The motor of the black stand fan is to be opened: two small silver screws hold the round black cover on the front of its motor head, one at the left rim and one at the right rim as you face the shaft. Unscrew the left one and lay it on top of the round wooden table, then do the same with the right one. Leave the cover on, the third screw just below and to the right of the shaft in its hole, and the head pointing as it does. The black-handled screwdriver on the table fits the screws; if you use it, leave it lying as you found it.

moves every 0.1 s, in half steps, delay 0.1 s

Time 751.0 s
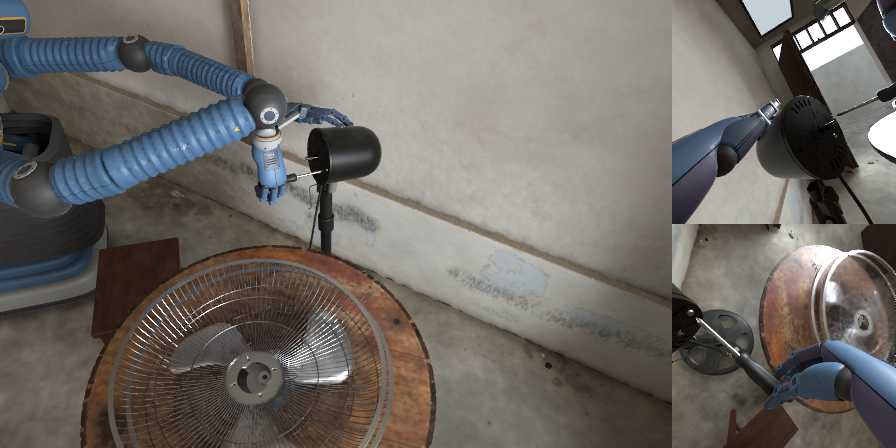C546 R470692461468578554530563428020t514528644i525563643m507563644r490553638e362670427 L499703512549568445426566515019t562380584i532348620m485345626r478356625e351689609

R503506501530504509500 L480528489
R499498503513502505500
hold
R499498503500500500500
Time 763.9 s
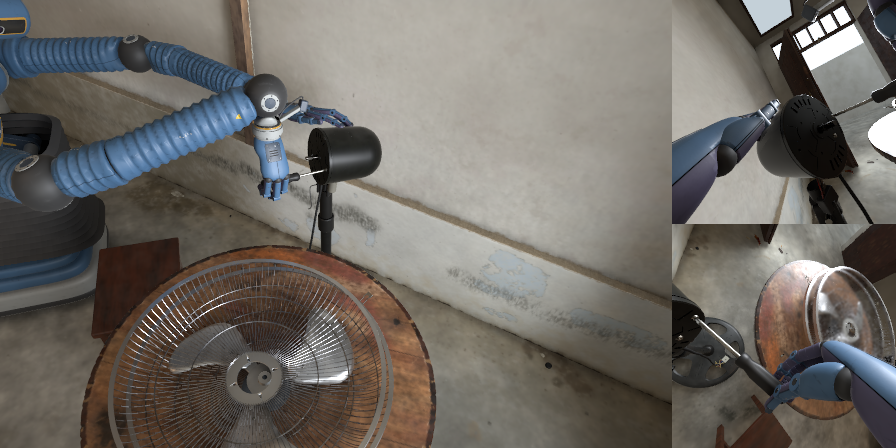C546 R472691462474591534537541417020t513528644i525563643m507563644r490553638e362666429 L498703512549568446426565515019t562380584i532347619m483346626r477357626e351689609

R495494519440494475500e497474508
R497496519439492473500
R496498517441492472500
R495502519442494474500
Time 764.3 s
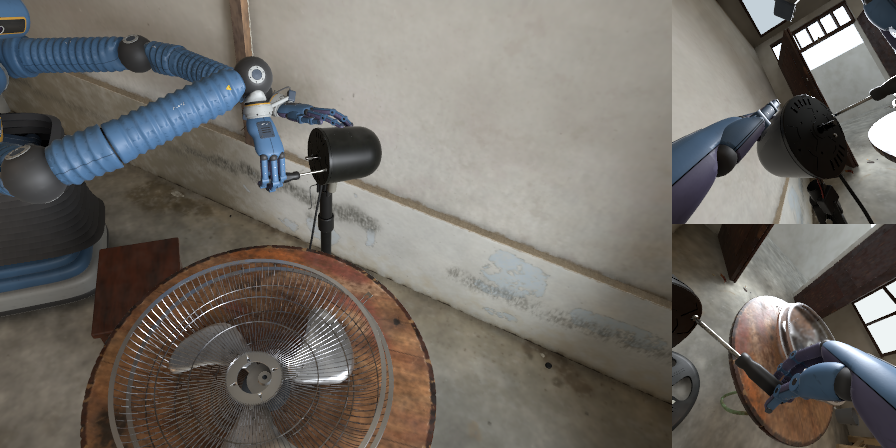C546 R472690462490599491544497410020t513528644i525563643m507563644r490553638e360660428 L498703512549568446426565515018t562380584i532347619m484346626r477358626e351689608

R496504517444494475500e503488514
R496506512449492476500e503488512
R498504510452492479500e506492515
R499506509460494482500e509498516
